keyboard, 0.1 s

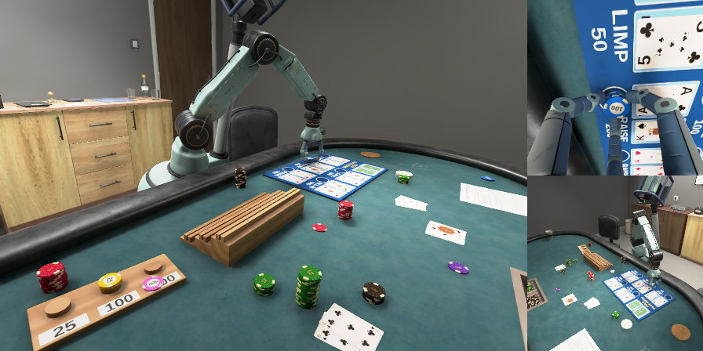R 226 364 1218, 0 100 0, 26 0 -96, 35, tips 0 -24 147, 22 13 147, -22 13 146. Base. Camera 1148, 2 35 94, 100 -5 0

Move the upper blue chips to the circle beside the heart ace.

> x15 thumb 0 3 -1 index -3 -3 -1 middle -2 1 -1
